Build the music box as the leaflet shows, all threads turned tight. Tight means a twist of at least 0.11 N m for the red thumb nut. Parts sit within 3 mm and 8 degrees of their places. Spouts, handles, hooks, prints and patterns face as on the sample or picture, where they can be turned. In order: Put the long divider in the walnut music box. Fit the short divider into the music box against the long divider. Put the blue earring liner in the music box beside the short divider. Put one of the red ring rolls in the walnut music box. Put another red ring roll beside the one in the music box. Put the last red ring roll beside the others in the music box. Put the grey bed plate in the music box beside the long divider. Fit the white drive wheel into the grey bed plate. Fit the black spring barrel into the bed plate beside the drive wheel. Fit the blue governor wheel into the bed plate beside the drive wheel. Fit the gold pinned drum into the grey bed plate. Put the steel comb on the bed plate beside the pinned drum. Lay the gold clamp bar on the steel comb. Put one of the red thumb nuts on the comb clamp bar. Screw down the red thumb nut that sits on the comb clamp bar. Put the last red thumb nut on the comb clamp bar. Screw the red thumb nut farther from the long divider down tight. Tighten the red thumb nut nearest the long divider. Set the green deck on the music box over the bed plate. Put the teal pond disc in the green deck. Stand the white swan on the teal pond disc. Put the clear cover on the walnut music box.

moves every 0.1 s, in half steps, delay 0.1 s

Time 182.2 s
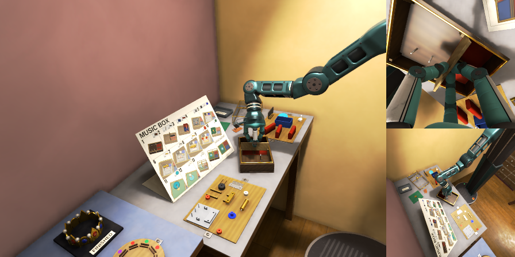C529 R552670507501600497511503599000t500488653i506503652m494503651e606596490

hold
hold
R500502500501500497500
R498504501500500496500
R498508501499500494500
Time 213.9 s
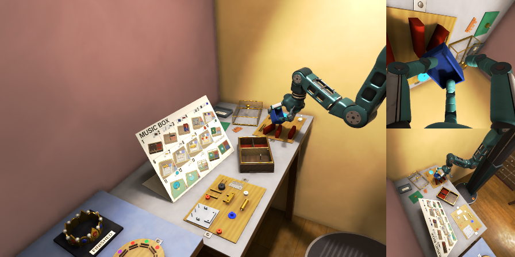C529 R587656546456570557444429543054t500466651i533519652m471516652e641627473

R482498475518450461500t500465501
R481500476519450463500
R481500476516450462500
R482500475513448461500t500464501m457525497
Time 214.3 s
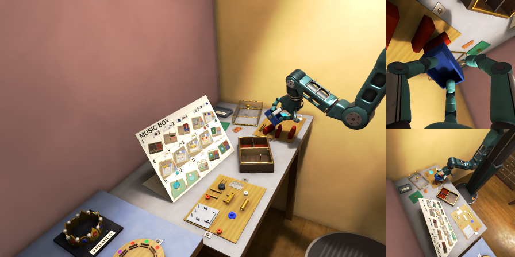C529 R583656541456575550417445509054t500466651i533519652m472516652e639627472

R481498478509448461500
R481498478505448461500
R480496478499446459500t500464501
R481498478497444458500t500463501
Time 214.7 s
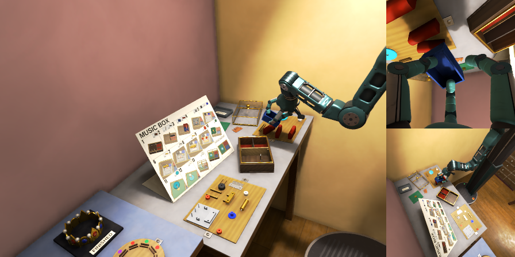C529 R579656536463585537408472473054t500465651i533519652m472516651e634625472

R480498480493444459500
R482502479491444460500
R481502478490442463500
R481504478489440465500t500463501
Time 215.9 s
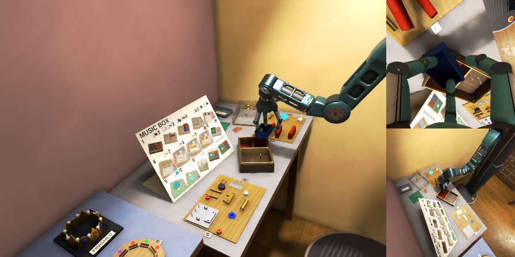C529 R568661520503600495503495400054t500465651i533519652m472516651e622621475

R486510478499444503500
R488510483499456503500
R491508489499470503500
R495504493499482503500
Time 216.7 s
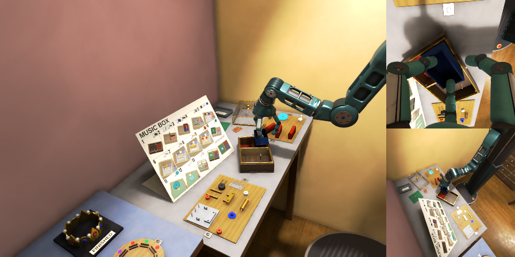C529 R565663516503600495539495408054t500465651i533519652m472516651e626623472

hold
R500502500501502502500
R499510498
R501518497
R502526499
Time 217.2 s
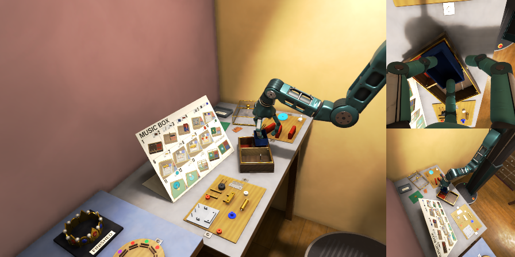C529 R565665516502600496539495408054t500465651i533519652m472516651e627623472

R502530499
R500530500
R502526499
R504520500
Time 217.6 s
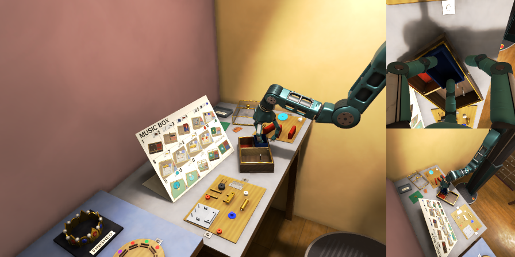C529 R565671516502600496539495408054t500465651i533519652m472516651e628624471

R504516500
R502516499t500464500
R502516499500500500500
R502514499
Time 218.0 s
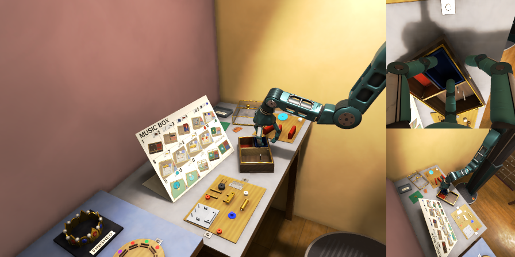C529 R565674516502600496539495408054t500465651i533519652m472516651e629624471

R502514499
R502514499
R502512499
hold
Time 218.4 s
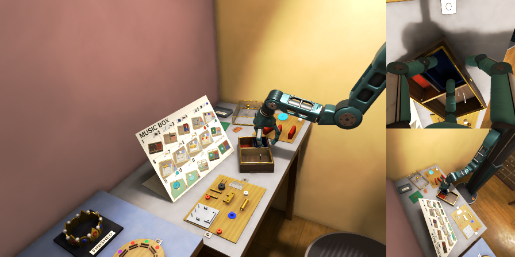C529 R565676516501600496539496408054t500464651i533519652m472516651e629624470

R500510500
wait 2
Rt500493503i496498500m491505504
Rt500500502m498501502
Rt500502502i496498500m501500502
Rt500504500i496498500m502499501
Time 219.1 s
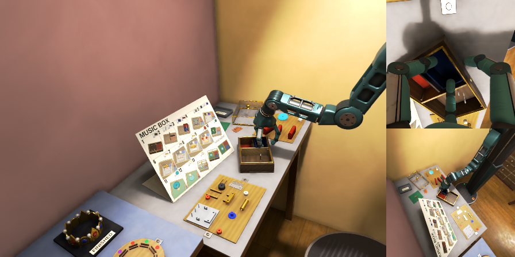C529 R565676516501600496539496408051t500465652i530517652m473516652e629624470

Rt500505500i496498500
Rt500501500i499500500
Rt500506498i494496498m506497498
Rt500510496i487493495m512493495
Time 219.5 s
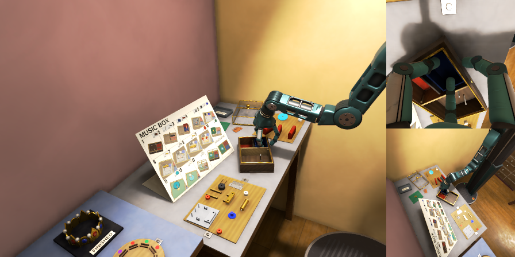C529 R565677516502600496538495408043t500470652i527516652m476514652e629624471

R500498500t500513495i484491493m515491493
R500492500t500497502i502501502m494503502
R496480502i506503503
R496470500i508504504
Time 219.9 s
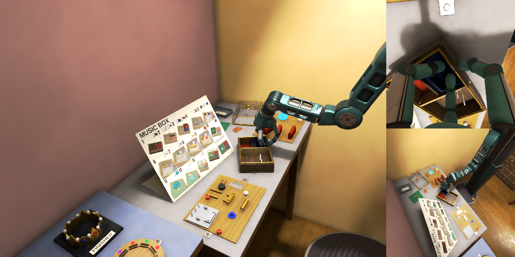C529 R566676516502600496539495408028t500477650i521512651m484509649e629624470

R498464501i504502501
R500462500i501500500
R500464500
R500474500
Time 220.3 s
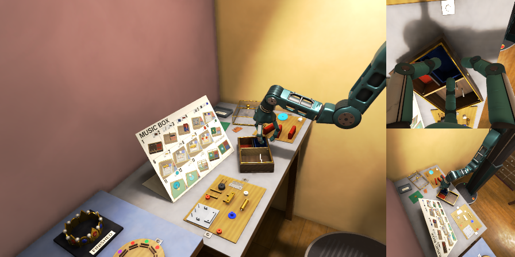C529 R566669516502600496539495408042t500471653i526515653m475514652e628624471

R500484500
hold
hold
hold
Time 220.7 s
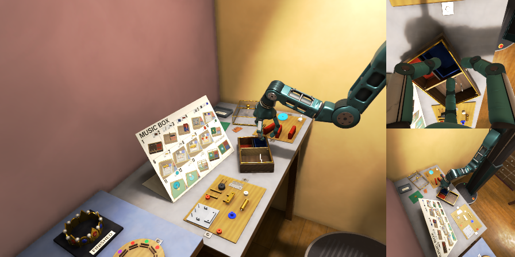C529 R565666516502600496539495408042t500471653i526515653m475514652e628624471

R511500506500504500500t500494500i504502500m495503501
R525500513500506500500t500489500i509505500m490506501
R545500522502512499500t500484500i513508500m486508500
R561500530502516499500t500483500i516509500m484509500
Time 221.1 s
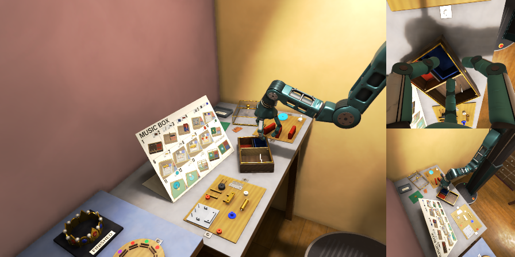C529 R569666517502600496536495407055t500464653i531518653m469518653e630625471

R577500536503520501500t500482500i516509500m484509500
R588500540503522501500t500482500i517510500m484509500
R591500543502524499500
R591502543502526499500i507504499
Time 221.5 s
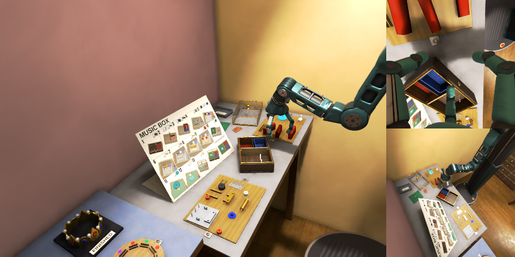C529 R585666525501600497521497402099t500441653i550529653m451529653e639627470

R588502542504526498500
R586502541504524498500
R575502537503520501500
R563504529503516501500
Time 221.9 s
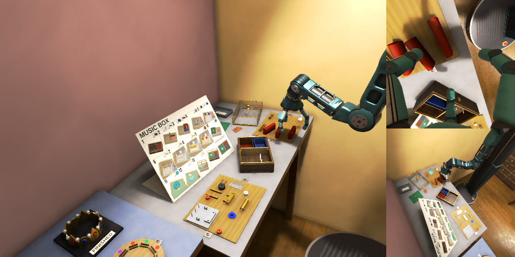C529 R604666534500600499503499400108t500438653i554531652m447531653e645628469

R544502520502510499500
R525502511501506497500
R511500506
R503500501
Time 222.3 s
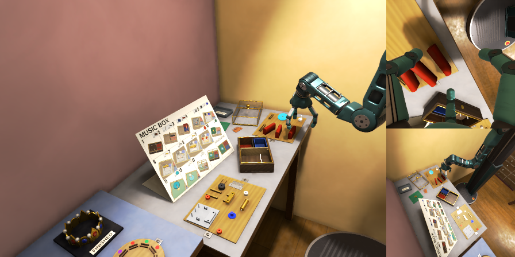C529 R612667538500600500496500400108t500438653i554531652m447531653e647628468

hold
hold
R498512501
R498524501
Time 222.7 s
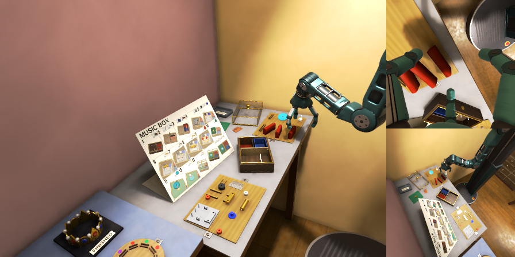C529 R612667538500600500496500400108t500438653i554531652m447531653e647628468

R498538501
R498544501501500502500
R498536501
R500522500
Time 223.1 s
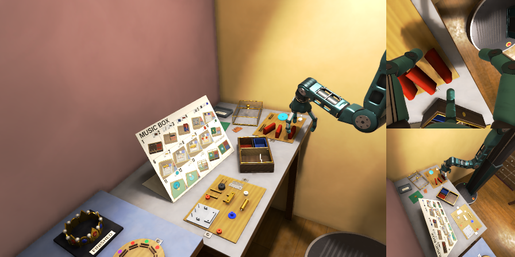C529 R612675538500600500497500400108t500438653i554531652m447531653e648629467

R500510500
hold
hold
hold
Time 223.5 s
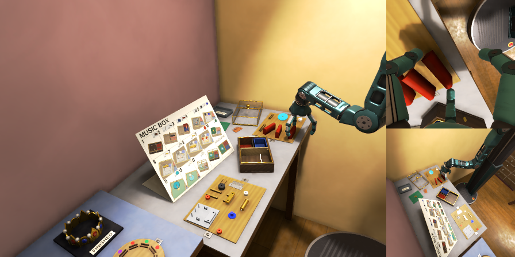C529 R612677538500600500496500400108t500438653i554531652m447531653e648629466

Rt500507500i495497500m504498500
hold
Ri495497500
Rt500501500i495497500m504498500
Rm504498500
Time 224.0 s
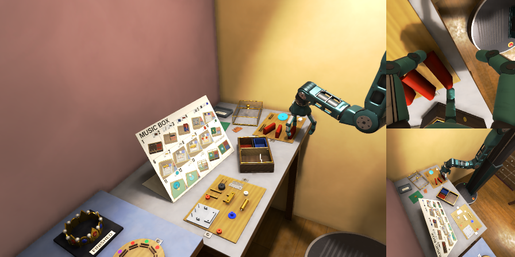C529 R612677538500600500496500400097t500444653i549528652m450529653e648629466

Rt500501500i497498500
Rt500498500m501500500
Rt500502500i496497500m504498500
R500498500
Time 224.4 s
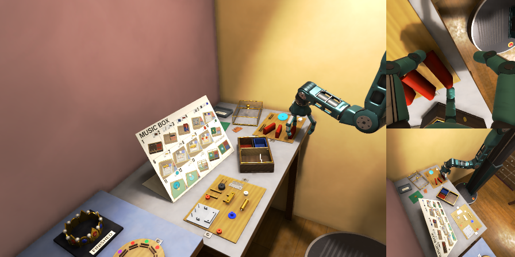C529 R612677538500600500497500400094t500443653i545526652m452528653e648629466

R500494500t500504500i495497500m505497500
R500484500t500504500
R500472500t500505500i497498500m505497500
R500462500
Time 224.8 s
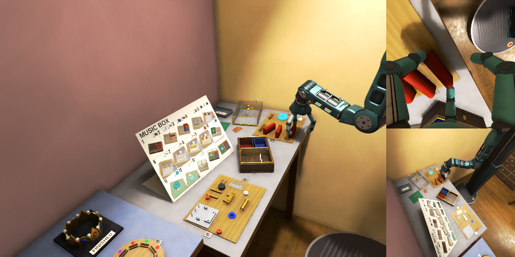C529 R612674538500600500497500400089t500444653i541524652m453527653e648629467

R500458500
R500460500
R500470500
R500482500
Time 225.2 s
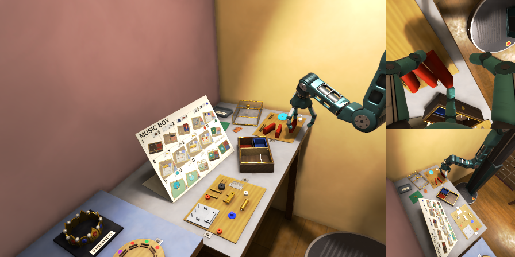C529 R612666538499600500496500400088t500444653i540523652m453527653e647628468

R500492500
hold
hold
R488500497500498500500
R470500491500494500500
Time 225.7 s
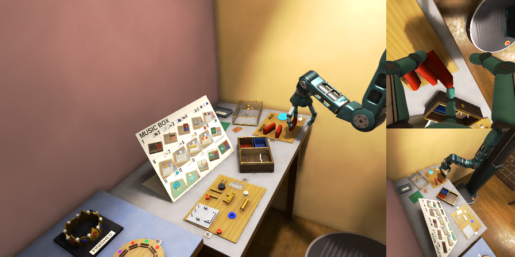C529 R612665538500600500497500400088t500444653i540523652m453527653e646628469

R447498484502490499500
R429498479502486499500
R414498473500484500500
R404498470498482501500
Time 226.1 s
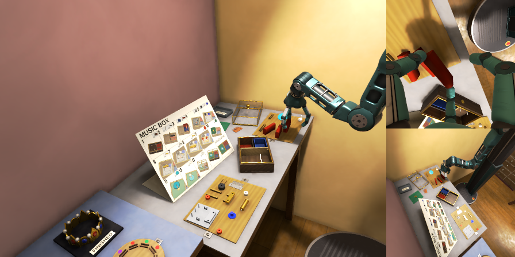C529 R600664534500600501505501400088t500444653i540523652m453527653e642627470

R399500470500480500500
R399500470501480502500
R399500468501480502500
R399500468501480502500
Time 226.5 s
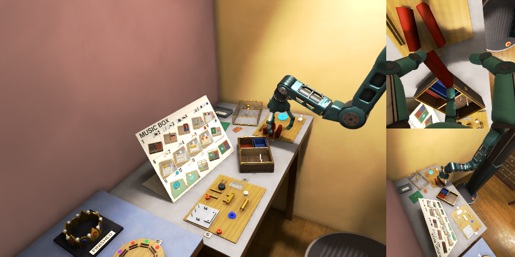C529 R578664528500600501519501402088t500444653i540523652m453527653e631625473

R399500468500480500500
R401500469498480501500
R411498472499482503500
R424498477501484502500
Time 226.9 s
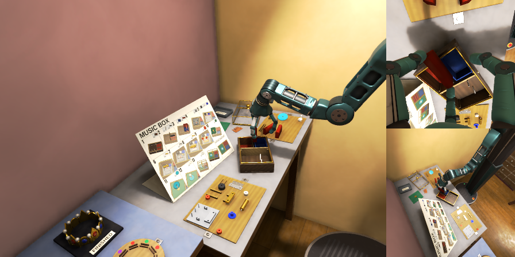C529 R557665521500600501533501406088t500444653i540523652m453527653e619620474

R444500483501488502500
R463500490501492502500
R482500495
hold
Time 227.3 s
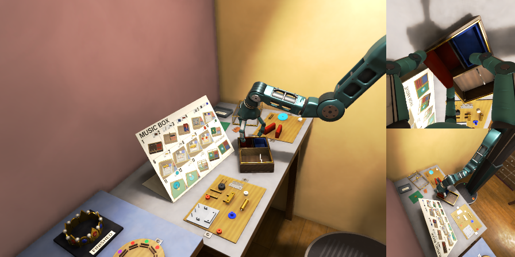C529 R546664518500600501540501408088t500444653i540523652m453527653e613617475

hold
hold
hold
R500500500498500501500
R500502500497500499500
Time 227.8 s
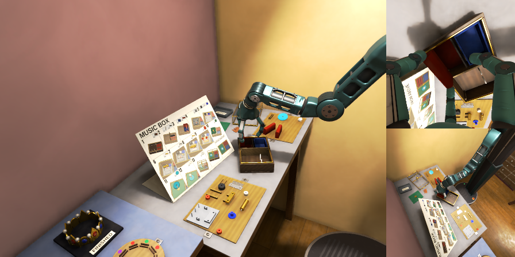C529 R546665518499600501540501408088t500444653i540523652m453527653e614617475

R500510500
R500518500
R500524500
R500526500
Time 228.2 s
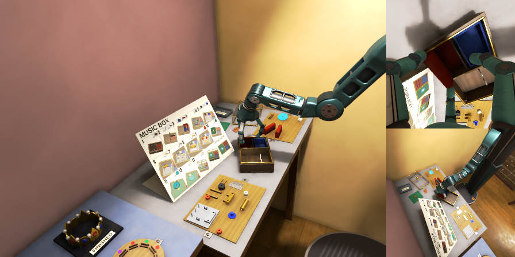C529 R546668518500600500540500408088t500444653i540523652m453527653e614617475

R500524500
R498518501
R498510501
hold
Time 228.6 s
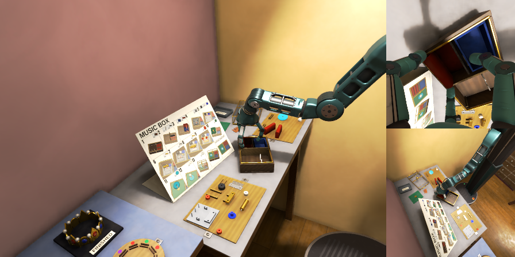C529 R546672518500600500540500408088t500444653i540523652m453527653e614617475

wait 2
Rt500502500m503499500
Rt500499500m500500501
Ri501501500m499501500
Rt500498500i502501500m499501500
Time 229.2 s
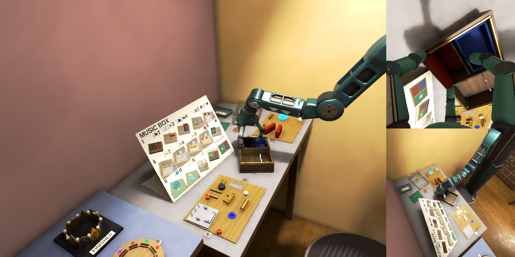C529 R546672518500600500540500408089t500443653i540523652m452528653e614617475

Rt500498500i503502500m498501500
Rt500497500i503502500m498501500
Rt500496500i508505500m496502500
Rt500498500i510506500m498501499
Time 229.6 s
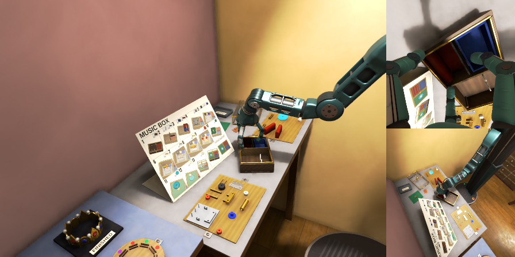C529 R546672518500600500540500408094t500440653i543525652m450529653e614617475

Rt500500499m498501499
hold
R500498500t500501500
R500492500
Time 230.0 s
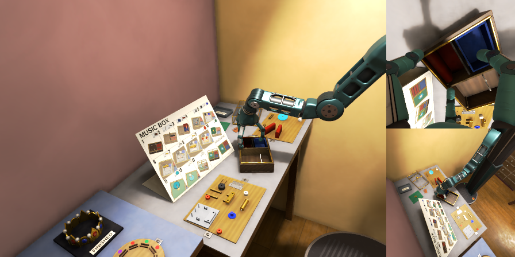C529 R546672518500600500540500408103t500440652i552530652m448530652e614617475

R500484500
R500472500
R500464500
R500460500
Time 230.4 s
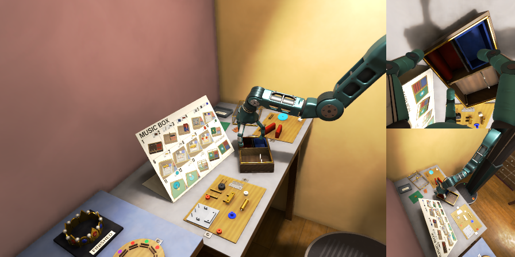C529 R546667518500600500540501408104t500440653i552530652m448530652e613616475

R500466500
R500474500
R500484500
hold
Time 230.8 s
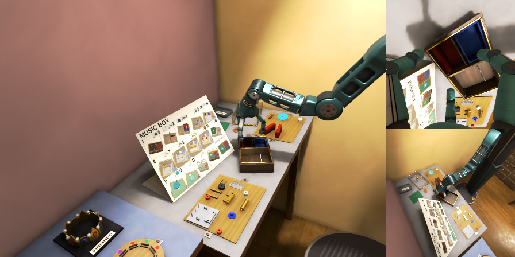C529 R546661518500600500540500408104t500440653i552530652m448530652e613616475

hold
hold
R514500507500504500500t500498500i502501500m498501500
R529500516500506500500
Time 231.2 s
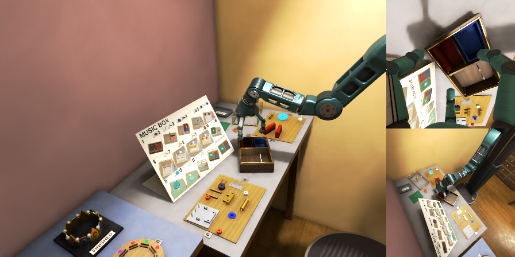C529 R547660519500600500539500408104t500440653i552530652m448530652e613616475

R553500525500510500500t500498500
R570500535500514500500
R587500544499518498500
R595500548499518498500
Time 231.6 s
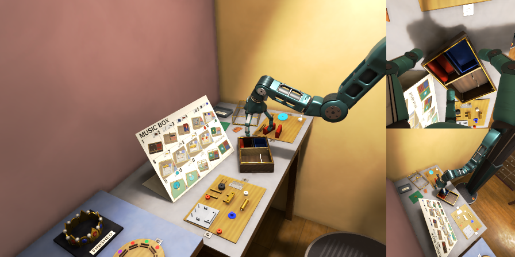C529 R561660525500600500530500405107t500438653i554531652m447531652e621620476

R596502549500518500500
R596506549500520500500
R596512549499520498500
R594518548499520498500
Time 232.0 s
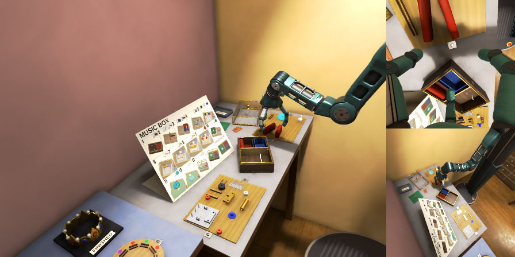C529 R581662536500600499517500401107t500438653i554531652m447531652e631624477

R582522542500516500500
R567522534502514499500
R545518522
R525512513501506497500
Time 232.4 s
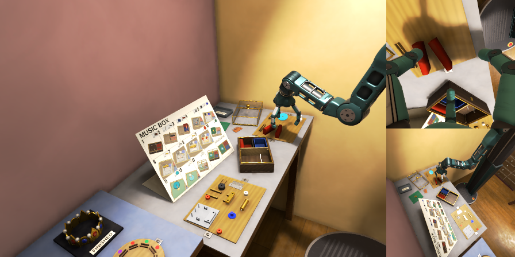C529 R596666543500600500507500400107t500438653i554531652m447531652e638625477

R511506504
hold
R500500500
hold
R500502500
R500510500
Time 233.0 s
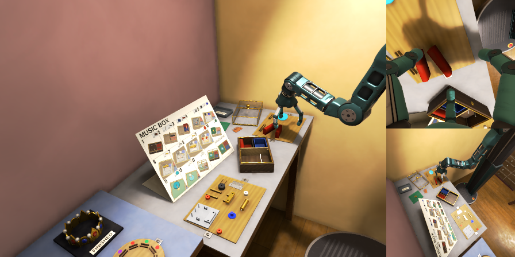C529 R597667544501600500505500400107t500438653i554531652m447531652e638625477

R500524500
R500536500499500503500
R500542500
R501534502
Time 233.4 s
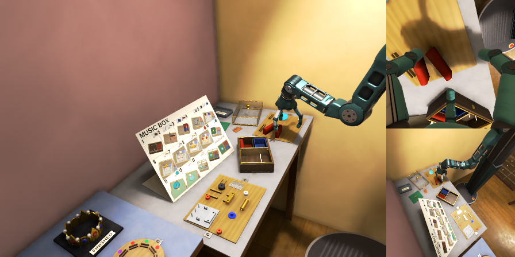C529 R597672544500600499505499400107t500438653i554531652m447531652e639626476

R500522500
R500512500
hold
R500500500
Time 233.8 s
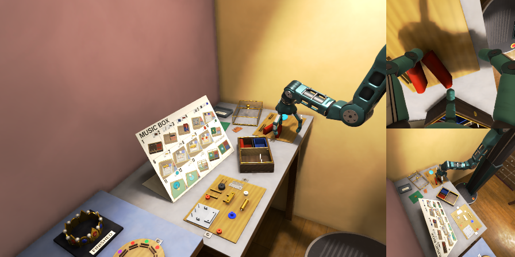C529 R597677544499600499505499400107t500438653i554531652m447531652e639626476

hold
Rt500504500i497498500m503498500
Rt500506500i495497500m505497500
hold
Ri495497500m505497500
Ri496497500m504498500
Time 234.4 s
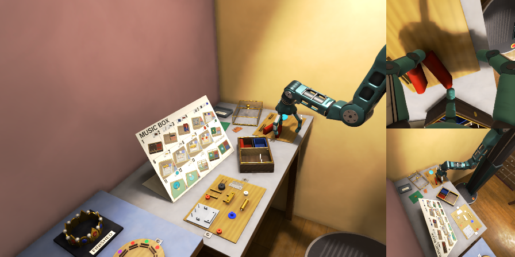C529 R597677544499600499505500400097t500443653i549528652m451528652e639626476

hold
Rt500499500i497498500m503498500
Rt500501500i497498500m504498500
Rt500504500i495497500m505497500
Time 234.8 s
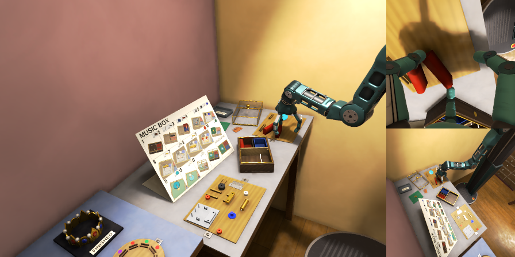C529 R597677544499600499505500400093t500442653i545526652m453527652e639626476

R500496500
R500490500t500505500m505497500
R500478500i498499500
R500466500m505496500
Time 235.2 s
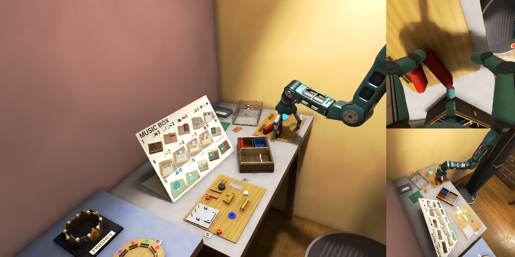C529 R597675544499600499505499400089t500443653i541524652m454527652e639626476

R500458500m505496500
R500458500
R500466500
R500474500m504496500
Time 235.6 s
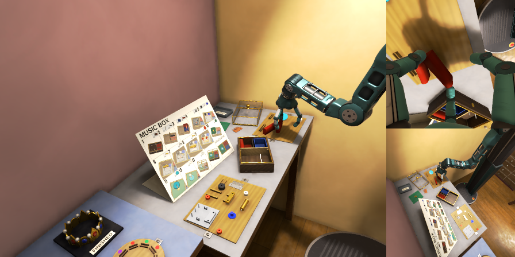C529 R597667544499600500505500400088t500443653i541523652m454527652e638625477

Rm504496500
Rm504496500
R500500500m504496500
Rm504496500
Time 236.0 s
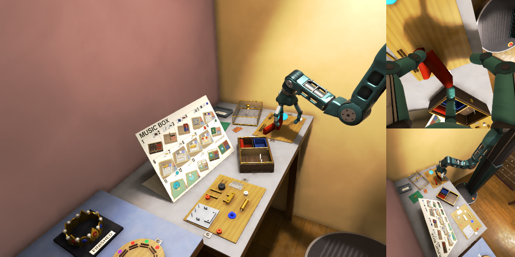C529 R597665544499600500505500400088t500443653i540523652m454527653e638625477

R497500499m504495500
R489500494500496500500m504495500
R477498488502494499500m504495500
R459498477502492499500m504495500
R441498465500488500500m504495500
